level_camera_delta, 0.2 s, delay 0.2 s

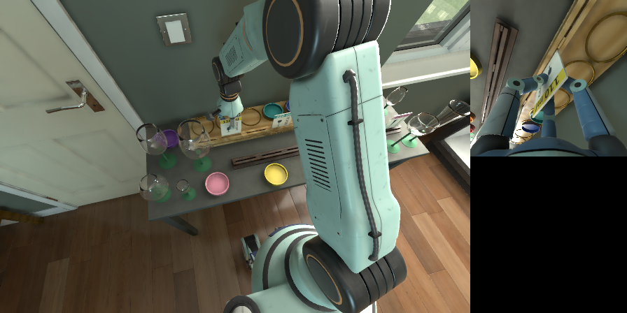R -18 605 462, 1 100 -2, -24 2 97, 0, tips 0 -8 146, 5 4 145, -5 4 146. Base. Head -14 62. Camera 717, 0 88 47, 100 0 0

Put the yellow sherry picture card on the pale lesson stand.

R501506500501500500547t500532475i465478461m536478460 B500500500 E501500
